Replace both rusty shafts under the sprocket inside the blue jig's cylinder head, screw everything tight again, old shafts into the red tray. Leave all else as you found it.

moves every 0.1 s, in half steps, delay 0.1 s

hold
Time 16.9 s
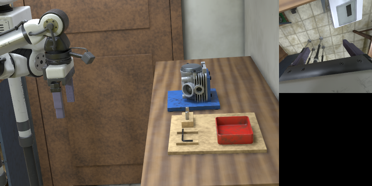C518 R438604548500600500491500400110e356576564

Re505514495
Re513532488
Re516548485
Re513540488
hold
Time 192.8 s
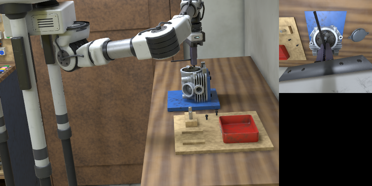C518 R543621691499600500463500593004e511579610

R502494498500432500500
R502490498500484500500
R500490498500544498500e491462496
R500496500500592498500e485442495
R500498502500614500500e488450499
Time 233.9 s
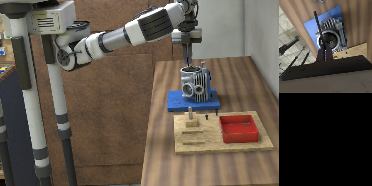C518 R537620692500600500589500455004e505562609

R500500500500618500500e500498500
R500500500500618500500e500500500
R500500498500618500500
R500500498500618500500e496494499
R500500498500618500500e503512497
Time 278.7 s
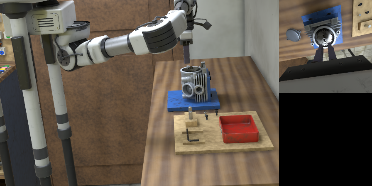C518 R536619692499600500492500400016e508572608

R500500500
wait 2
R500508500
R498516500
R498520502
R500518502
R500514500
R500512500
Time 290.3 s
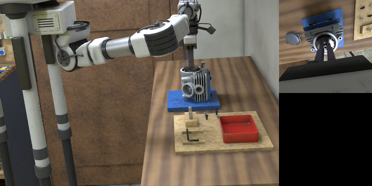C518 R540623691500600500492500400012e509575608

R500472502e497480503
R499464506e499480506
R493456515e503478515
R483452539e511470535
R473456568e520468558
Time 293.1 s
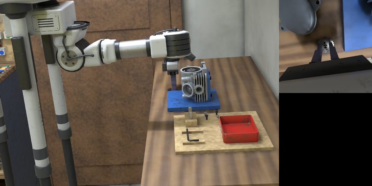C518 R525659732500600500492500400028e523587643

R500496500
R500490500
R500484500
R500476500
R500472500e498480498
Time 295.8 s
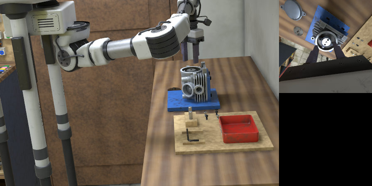C518 R540619692500600500563500423048e510577609

hold
hold
hold
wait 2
R500520500
R500538500498500500500
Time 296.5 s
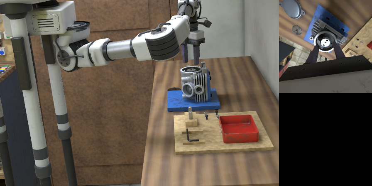C518 R540620691500600500565500424048e510578609

R502538500e501514496
R500528500e499506496
R500516500
hold
hold
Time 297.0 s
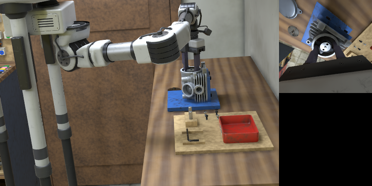C518 R540628691500600499565500424048e510581608

hold
R498500500500502500497
R498500500500502500497
R500500500
hold
R500500500500498500497
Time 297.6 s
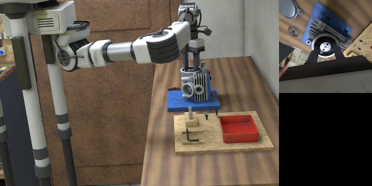C518 R540628691500600499565500424045e510581608

hold
R500500500500500500497
hold
R500500500500500500497
R500500500500500500497
R500500500500500500497
R500500500500500500497
R500500500500500500497
R500500500500500500497
R500498500500500500497
R500496500500500500497
R500494500500500500497
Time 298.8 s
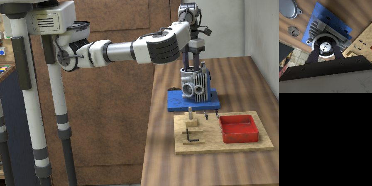C518 R540628691500600499565500424042e510581608

R500492500500500500497
R500488500500500500497
R500484500500500500497
R500480500500500500497
R500474502500500500497
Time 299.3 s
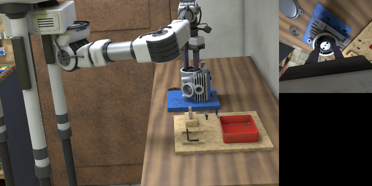C518 R540625691500600500565500424042e510580609

R498464510500500500497
R494458525
R487464559e520470549
R479476588e531472576
R475496607e534482589
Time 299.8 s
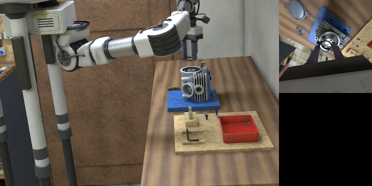C518 R538615701500600499565500424042e514573619

R473516615e534498597
R473534615e530508599
R476546609500500500497e524514597
R478560602e519524592
R477572595502500500497e514532587
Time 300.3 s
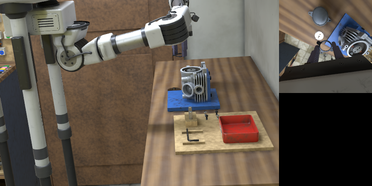C518 R532621728500600498565499424042e521574641

R480584584e510540578
R482594572e506546567
R489602553e503550550
R494600536e501550531
R496582518
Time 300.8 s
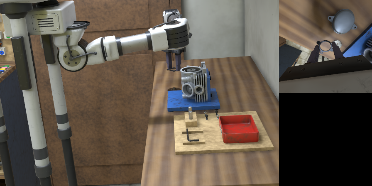C518 R527647750499600499565499424042e523587662

R499562506500502498500
R500540502500502500497
R500526500500500500497
R500514500
R500504500500500500497
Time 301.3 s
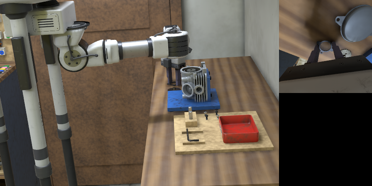C518 R527660752500600499565499424042e523593663

R500504500500500500497
R500504500500500500497
R500504500500500500497
R500504500498500500497
R500504500498500500497
R500504500500500500497
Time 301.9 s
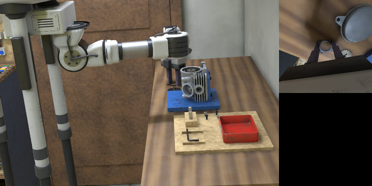C518 R527660752500600499564500424042e523593663

R500504500500500500497
R500504500498500500511
hold
hold
hold
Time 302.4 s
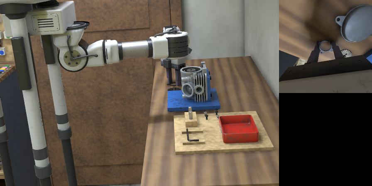C518 R527660752500600499564499423042e523593663

hold
hold
R498504502
R498498502
R498490502
R500480500
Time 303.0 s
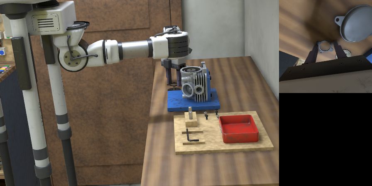C518 R527660751500600499564499423053e523593663

R500472500
R500472500
R500474500
R500484500e500486500
R500494500
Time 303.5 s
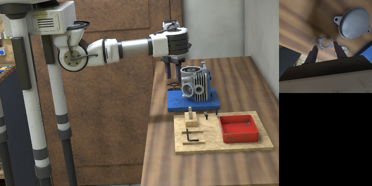C518 R527653752500600499564499424053e523591663

hold
hold
R501476494498496502461
R503450486494490501500
R509428467485482503500e497450497
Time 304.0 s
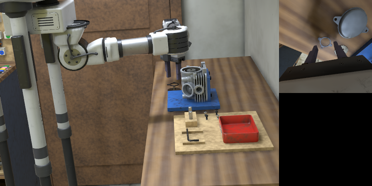C518 R527649751500600498566498425053e523587663

R514416446479474504500
R519414422474468507500e493434478
R525422403469464510500e488424471
R530436392466462513500e485426466
R531448384466462515500e481430463
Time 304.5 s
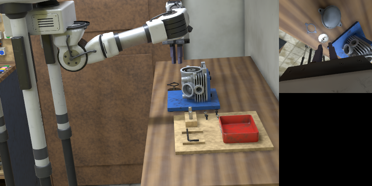C518 R531630734498598478582489444014e521572658

R532462380466460517500e484450460
R530474382465462521500e490472461
R526490397467466521500e489472475
R522502419471472518500e489474485
R513508448481480514500e497492497
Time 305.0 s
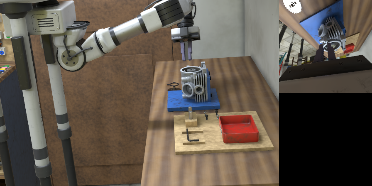C518 R538621704495586449598494479014e518560649

R508512471488486510500
R505514487492492507500
R501510494493496505500
R500504498
R500502500
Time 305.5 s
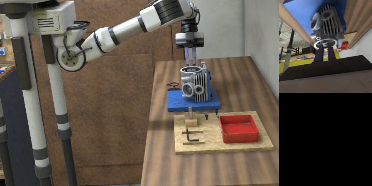C518 R540623696494579439600501492014e518560648

hold
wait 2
R500506500
R500510500502500498500
R500512500
R500512500
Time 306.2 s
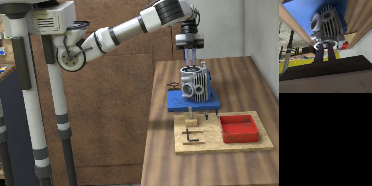C518 R540625696494579439600501492014e518561648

R500510500
R500508500
hold
R500504500
hold
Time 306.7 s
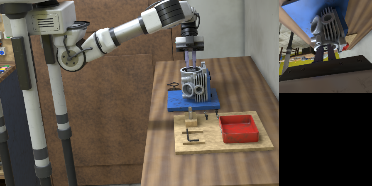C518 R540627696495579439600500492014e518562648

R500504500
hold
hold
R500504500500500502497
hold
R500504500500500500496
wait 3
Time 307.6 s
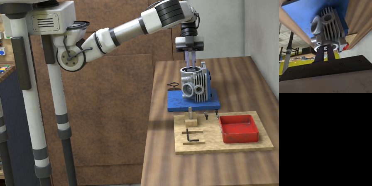C518 R540627696494579438600501492011e518562648

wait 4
R500502500
R500498500
R500494500
R500490500
R500484500
R500478500e494484499
R500470500e492478500
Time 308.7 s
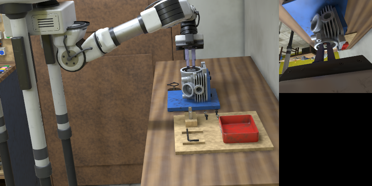C518 R540623696494579439600501492011e518560648

R500464500e490474500
R500458500e487468501
R500456500e485464503
R500454500e481462504
R500456498e479460504
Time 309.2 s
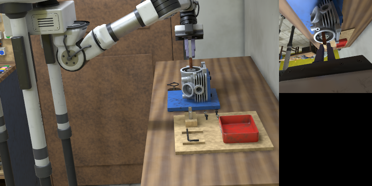C518 R540614696494579439600501492011e515553648

R503456486e479462493
R509460469e480466479
R515470440e479474455
R523482411e478482432
R529496396
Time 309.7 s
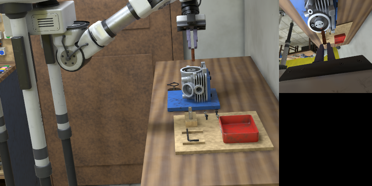C518 R543604686494579439600501492011e509544644

R530504392
R530512392
R530518392e472500431
R530524392e471502436
R529526394e472508439
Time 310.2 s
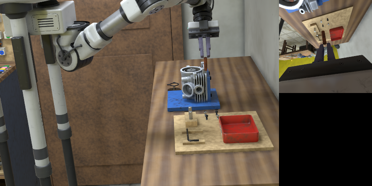C518 R550606656494579439600501492011e503543623

R529530396e480528432
R527534395e484542431
R527538395e483538439
R528542398e480526451
R527546404e482524459
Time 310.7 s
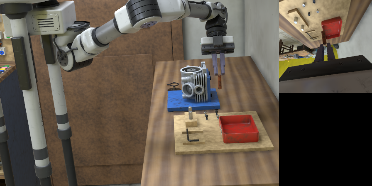C518 R558617625494579439600501492011e496552603

R526552409e485528464
R520552425e490528471
R514548444500500500500e494526478
R509538469e499520487
R505528485
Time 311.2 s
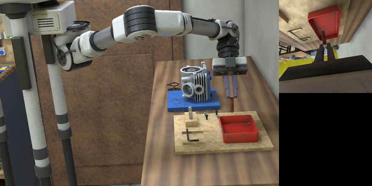C518 R563629607494579439600501492011e494558597

R501518494
R500510498
hold
hold
hold
R498520498
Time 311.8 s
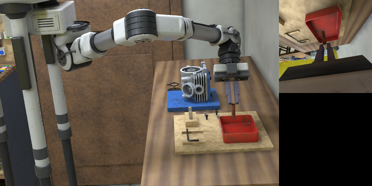C518 R563632606494579439600501492011e494561596

R499540496
R499544496
R498536498
R498526500
R500516500e502502500
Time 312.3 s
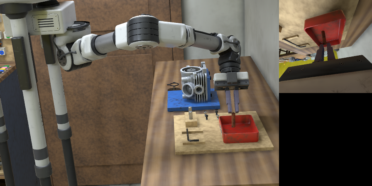C518 R563641605494579439600501492011e496565595

R500508500
hold
hold
R500502500502500500513
hold
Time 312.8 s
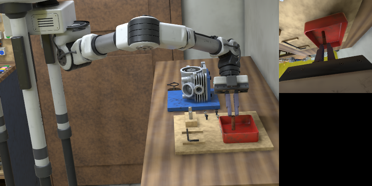C518 R563643605494579439600501492011e496566595

hold
R500500500
R500494500
R500488500
R500480500
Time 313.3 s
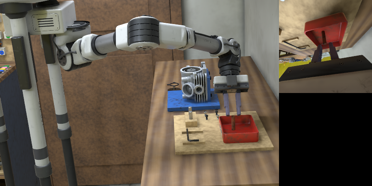C518 R563642605494579439600501492024e496565595

R498474502
R482474515
R464480533
R443486557e491476504
R427492574e492474507
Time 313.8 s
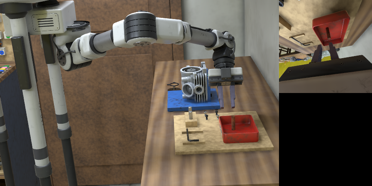C518 R555636612494579439600501492024e493561594

R415496582e498482508
R412500583e504488511
R423504573500500500500
R438508560
R458508542500500502500
